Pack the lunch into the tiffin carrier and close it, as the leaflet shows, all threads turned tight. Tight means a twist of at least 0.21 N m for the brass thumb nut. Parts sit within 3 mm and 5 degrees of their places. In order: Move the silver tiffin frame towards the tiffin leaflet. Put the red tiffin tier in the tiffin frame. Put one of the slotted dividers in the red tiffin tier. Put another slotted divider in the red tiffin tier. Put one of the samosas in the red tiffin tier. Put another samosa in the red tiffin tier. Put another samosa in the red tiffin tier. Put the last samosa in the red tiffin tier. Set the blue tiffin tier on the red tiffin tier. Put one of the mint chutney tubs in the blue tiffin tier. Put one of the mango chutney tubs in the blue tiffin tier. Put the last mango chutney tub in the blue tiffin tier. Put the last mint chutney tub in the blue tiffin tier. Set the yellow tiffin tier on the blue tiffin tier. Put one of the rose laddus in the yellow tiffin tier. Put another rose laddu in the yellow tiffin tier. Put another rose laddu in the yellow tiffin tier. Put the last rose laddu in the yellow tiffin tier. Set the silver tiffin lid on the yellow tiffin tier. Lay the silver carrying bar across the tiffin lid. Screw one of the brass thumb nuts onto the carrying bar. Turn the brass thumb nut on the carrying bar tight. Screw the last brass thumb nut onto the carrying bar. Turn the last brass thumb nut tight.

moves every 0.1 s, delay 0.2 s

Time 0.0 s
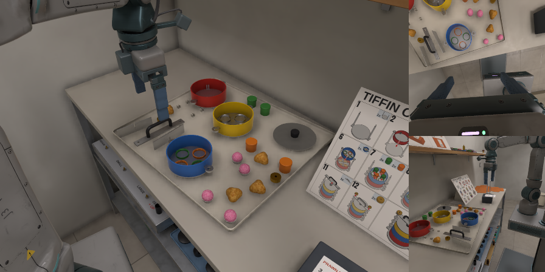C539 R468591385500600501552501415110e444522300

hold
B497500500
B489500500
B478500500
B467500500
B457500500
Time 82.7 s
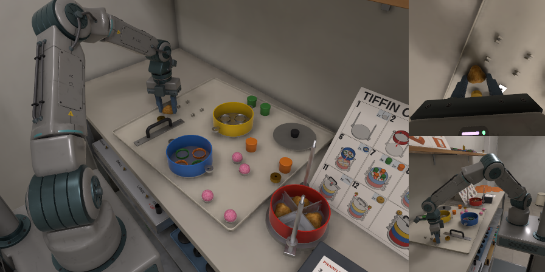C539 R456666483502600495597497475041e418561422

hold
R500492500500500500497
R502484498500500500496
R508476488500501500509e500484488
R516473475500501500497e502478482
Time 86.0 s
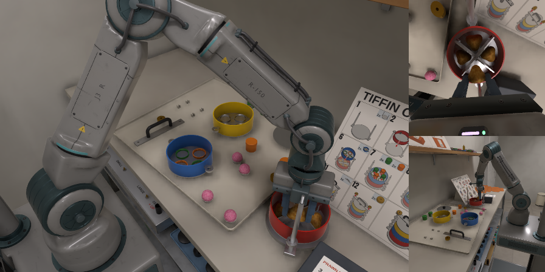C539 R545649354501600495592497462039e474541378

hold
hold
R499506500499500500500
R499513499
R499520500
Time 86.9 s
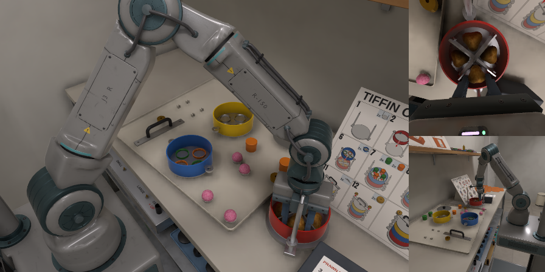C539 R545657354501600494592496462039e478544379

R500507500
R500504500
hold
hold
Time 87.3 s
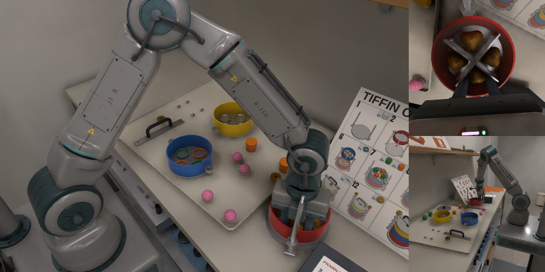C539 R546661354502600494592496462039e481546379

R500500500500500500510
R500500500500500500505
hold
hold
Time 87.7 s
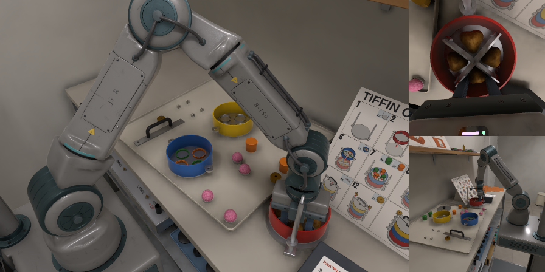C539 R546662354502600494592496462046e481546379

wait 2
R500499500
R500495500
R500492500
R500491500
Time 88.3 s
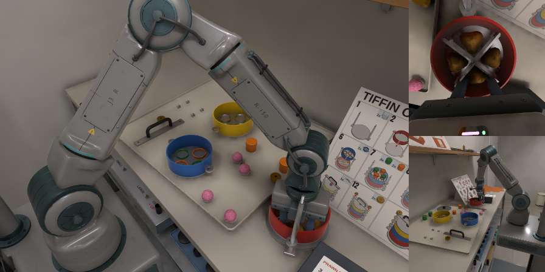C539 R546662354502600494592496462044e481546379

R500493500
R500496500
hold
hold
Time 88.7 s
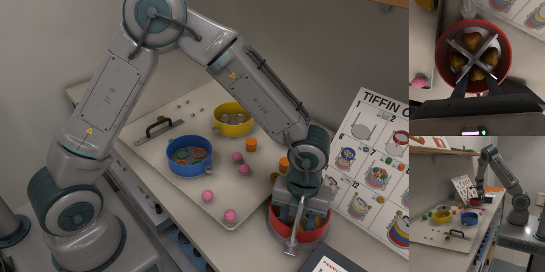C539 R546658354502600494592496462044e479544379

R500493500e496499504
R499483500
R494470504500498501500
R486464509500494501500
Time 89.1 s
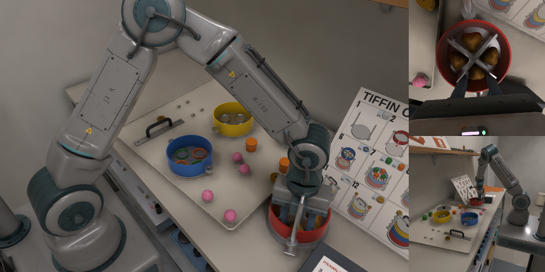C539 R546657354502600494592496462044e478544379

R471474520500487501500
R456490531501481501482
R450500536501478502500
R449503536501478502500e462483489
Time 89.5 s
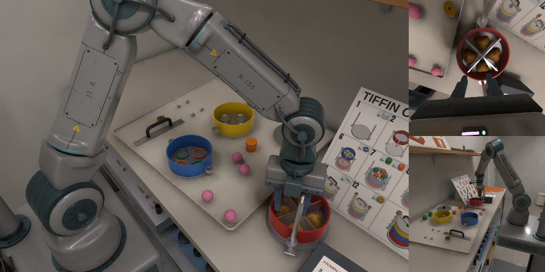C539 R539645358502600494596497471044e467536377

R450504536501478502500
R449504536501478501500
R449503536501478501500
R449503536501478502500
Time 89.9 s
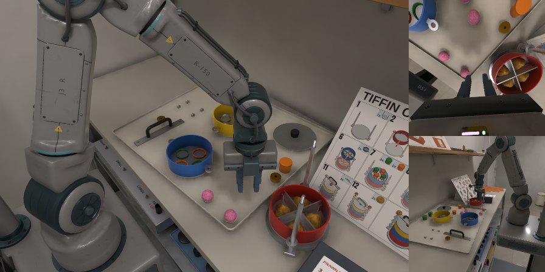C539 R517645374501600496600499504026e450528371

R450504536501477502500
R450504536501477501500
R450503535501478501500
R453503533502480501500
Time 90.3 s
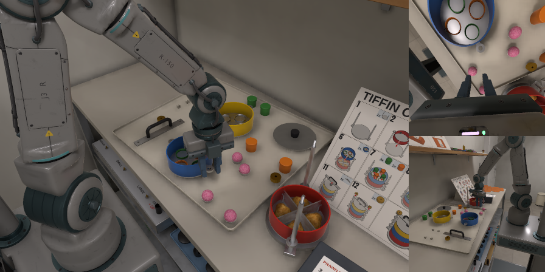C539 R494647389501600498593500537026e439524363

R462503527502483501500
R471502520501488501500
R482501513501492501500
R490500508501496500500
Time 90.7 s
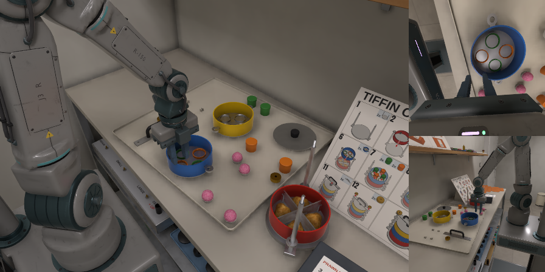C539 R474648403501600500578500563026e435523360

R496500503500498500500
R499500501
hold
hold
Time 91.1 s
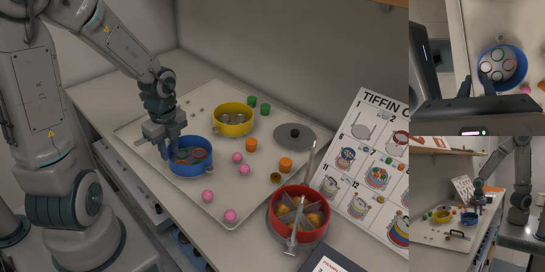C539 R469649407501600500572499569026e434523360

R501500500
R501500501501501501500
R501500501
hold
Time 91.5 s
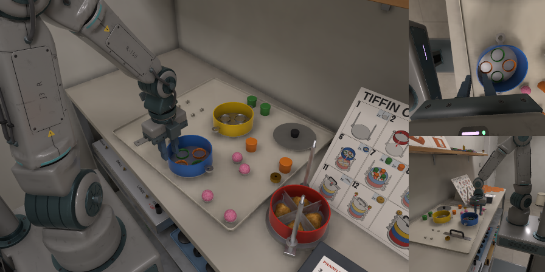C539 R469649407500600500572500569026e434523360

hold
R500508500
R500516499500499500500
R500522500
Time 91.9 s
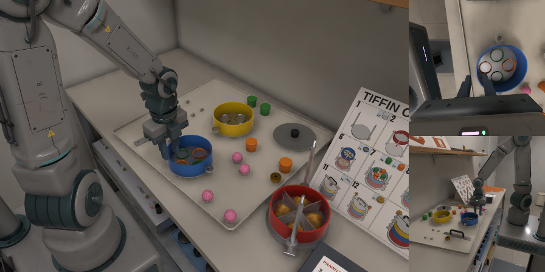C539 R469649407500600501573500569026e434523360

R500524500e502507529
R499519499500500499500e501506524
R499512500e502504513
R500505499
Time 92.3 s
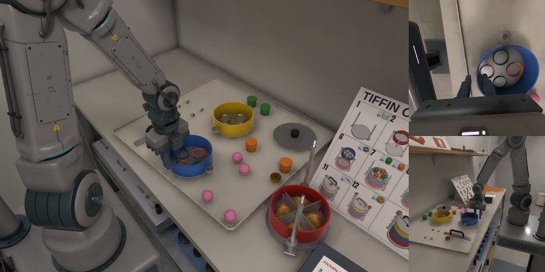C539 R469658407500600500572500569026e435526370

hold
hold
R500500500500500500474
hold
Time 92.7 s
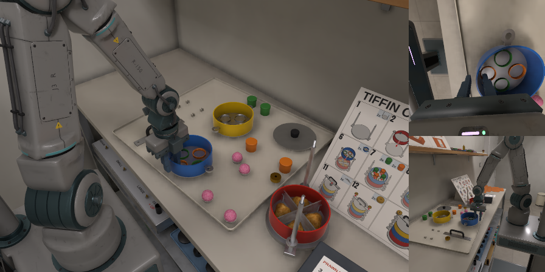C539 R469660407501600501572499569026e436527374

hold
hold
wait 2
R504495497500503500500
R510490494500507500500
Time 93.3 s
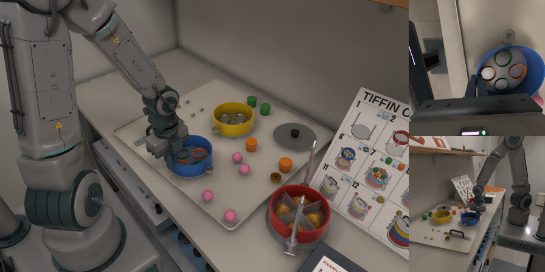C539 R469661407500600501572499569003e436527374

R519481489500512500500
R526472484500517500500
R532465479500522500500
R535462477500525499500
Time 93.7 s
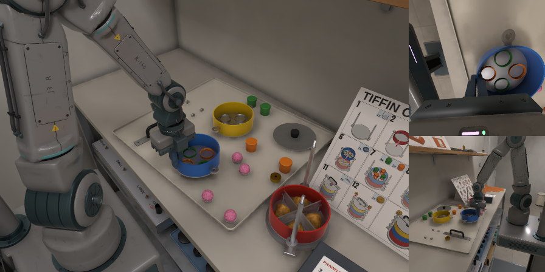C539 R475655403500600500581500559003e436526369

R537461476500525499500
R538460476500525499500
R538460476500526500500
R537461476500526500500
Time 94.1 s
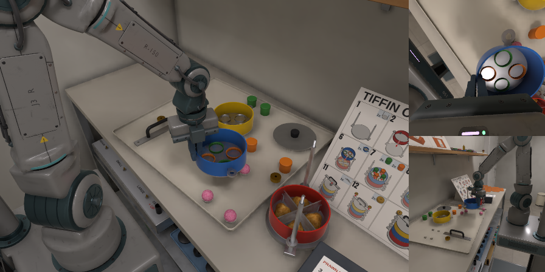C539 R490638393500600501597500526003e436523355

R537461477500525499500
R539462476499524499500
R542466476499522499500
R544472476500519500500
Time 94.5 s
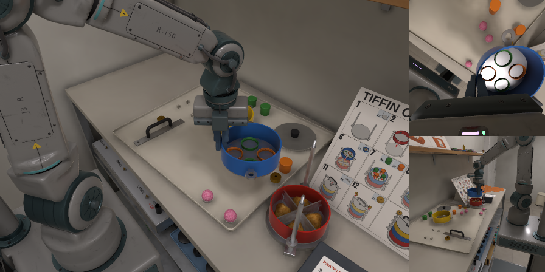C539 R506621383500600501599500488003e436522348

R546482477500512500500
R546493479500506499500e528510542
R536506486e526511534
R521514492
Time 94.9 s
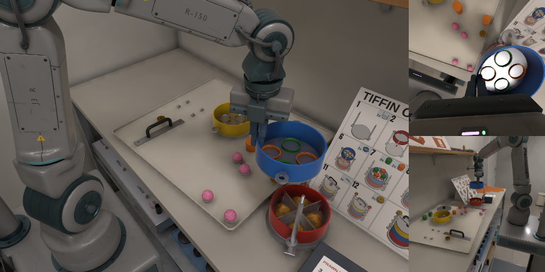C539 R526611373500600501594500465003e442524357

R508514496
R502509499
R500505501
R499501500
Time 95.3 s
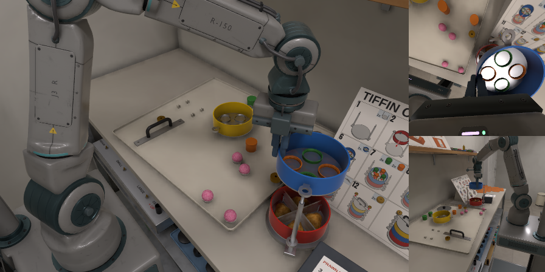C539 R534616370500600501593500464003e451528368

hold
R500499500
R500501500
R500506500
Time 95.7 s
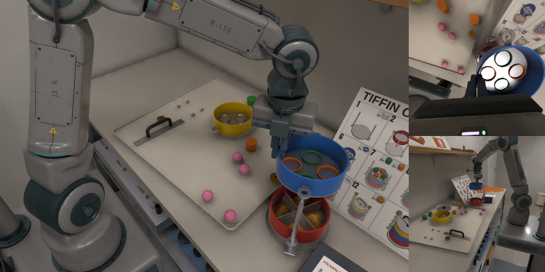C539 R534617370501600501593500464003e451528368

R500512500
R500515500
R500515500
R500511500
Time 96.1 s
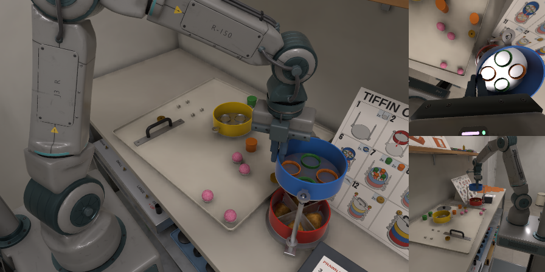C539 R534620370501600501593500464003e452528369

R500507500
R500504499499500499500
hold
hold
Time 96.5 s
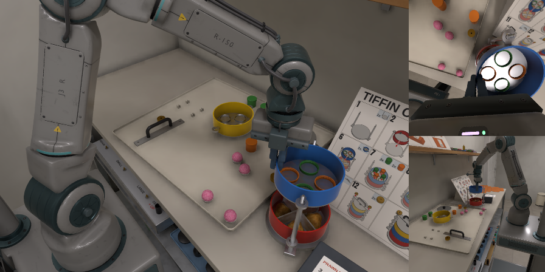C539 R534625370501600500593499464003e453529371

hold
R500507500
R500518501
R500531501
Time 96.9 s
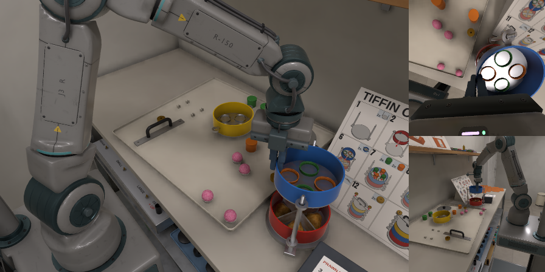C539 R534625370501600500593499464003e453529371

R500539500e518511516
R500536499e517511515
R500527500
R500517500
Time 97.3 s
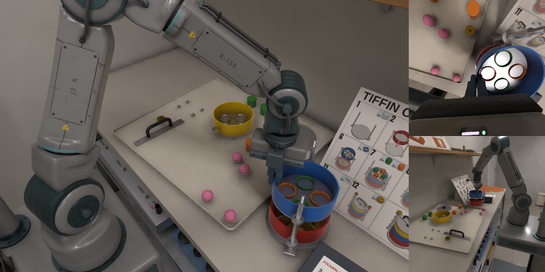C539 R534640370501600500593499464003e459532376

R500510500
R500504500
hold
hold
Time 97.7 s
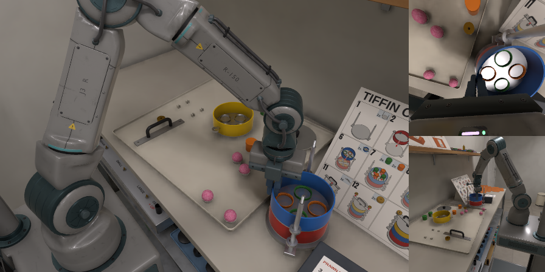C539 R534647370501600500593499464003e463535379

R500501500500500500512
hold
hold
hold
R500495500
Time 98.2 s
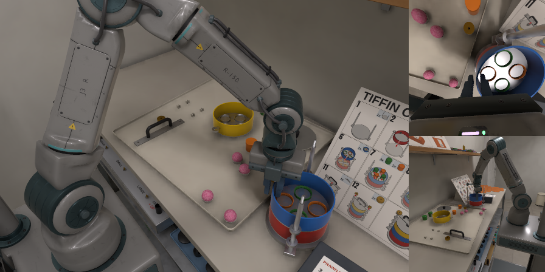C539 R534647370501600500593499464015e463535379

R500488500
R500476500
R500463501
R501459512
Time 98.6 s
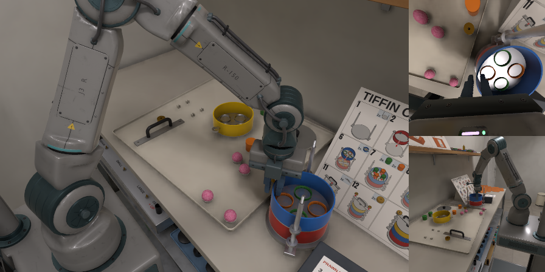C539 R534645370501600500593499464015e462534378

R503464530
R506481547500500501530e495505516
R507501556e503512528
R507514559500499500500e508516533
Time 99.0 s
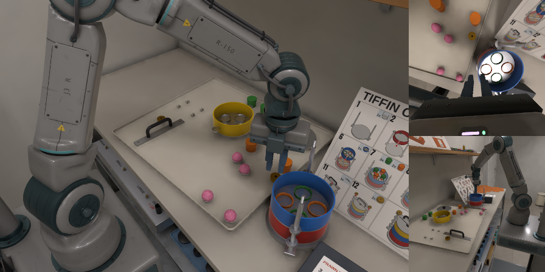C539 R534629376501600500593499464015e455531374

R507517560
R506517559500499500500
R506517559
R507517559501499500500
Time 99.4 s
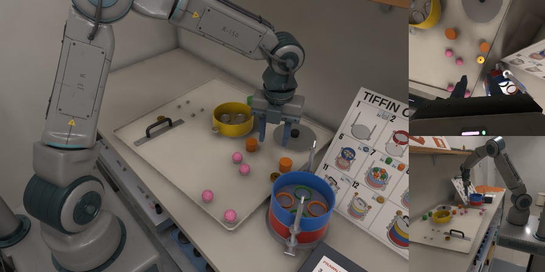C539 R537632401501600500594499465045e457537388

R507517559
R507517559e509530531
R506516560500499500500
R506516560
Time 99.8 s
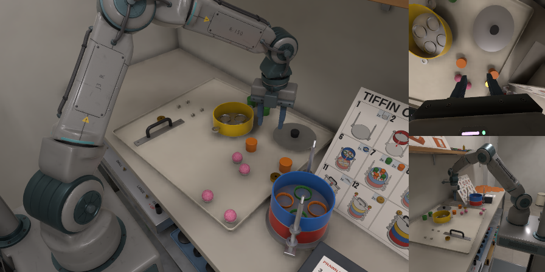C539 R540639427500600500594500466045e462547401

R507517558501499500500
R508517557
R507516557
R506514550501499499500
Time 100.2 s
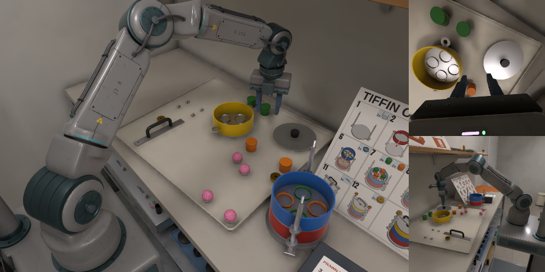C539 R542646453500600500594500467045e467563413

R505511539
R504507526
R503505516
R501502508
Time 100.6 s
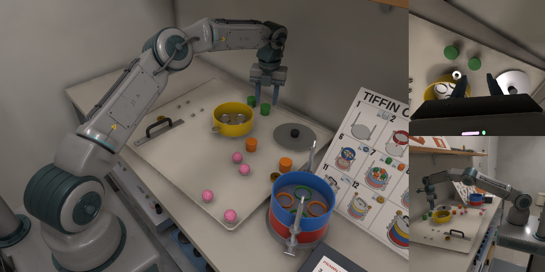C539 R544653474500600500595500468045e475581420

R500500503
R500499500500500500500
hold
hold
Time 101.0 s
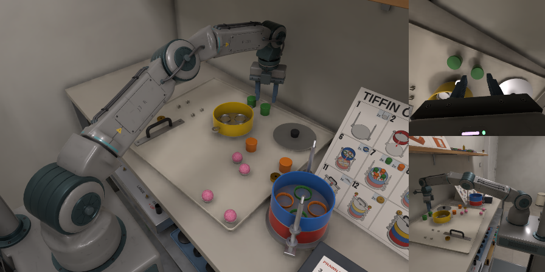C539 R544654479500600501595500468045e478587421

R501506500
R501512500
R501518499
R500519499
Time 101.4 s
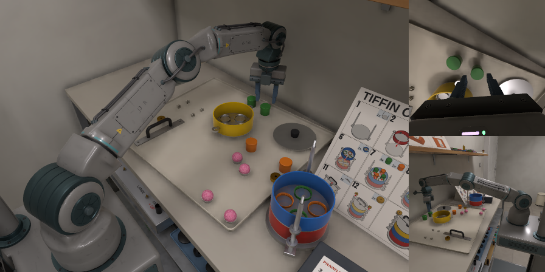C539 R544656479500600500595500468045e478587421

R501515500
R501510500
hold
hold
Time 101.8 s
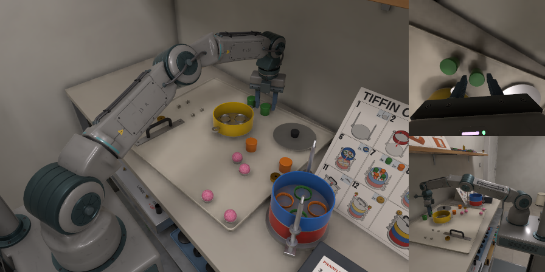C539 R545663479500600500595500468045e479590421

hold
R500500499500500500497
R500500499500500500496
hold
R500500500501500500497
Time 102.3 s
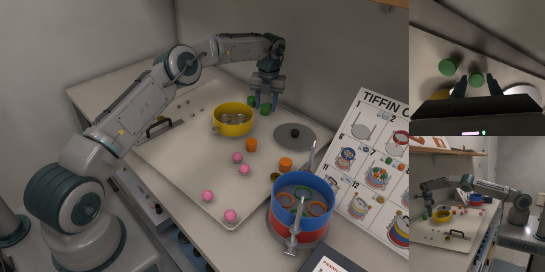C539 R545663478500600500595500468042e479590422

hold
R500499500500500500497
hold
R500500500500500500497
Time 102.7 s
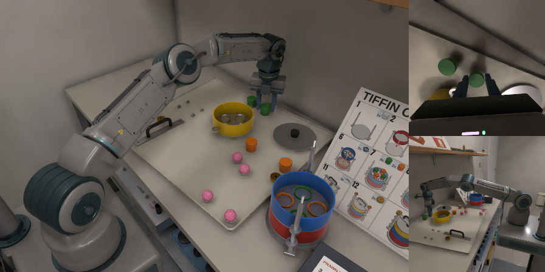C539 R545663478500600501595500468038e478590421

hold
hold
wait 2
R500495493
R500489484e491482499
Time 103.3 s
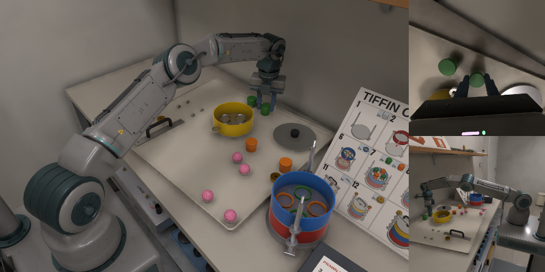C539 R545663478500600501595500468035e478590421

R499479471
R499472461
R500465452
R500464447
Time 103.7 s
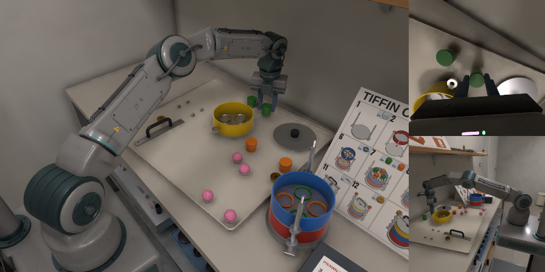C539 R545659472500600501595500468035e475582420

R500464446
R500464445
R500466443e489466475
R500469442
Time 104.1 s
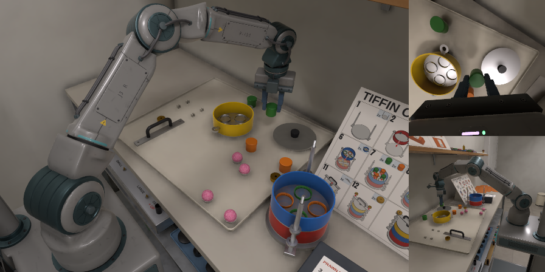C539 R545644450500600502595500468035e469562411

R500473441
R500476439
R500481437
R500486437
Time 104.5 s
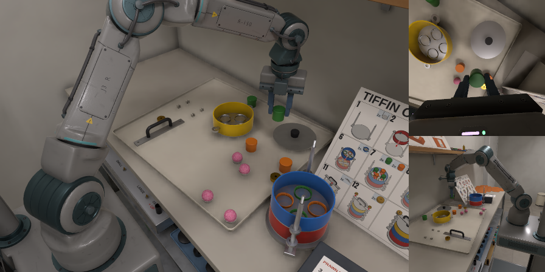C539 R545630425501600502595500468035e464547398

R500492436e497485476
R500497436
R500502436
R501506435499500500500
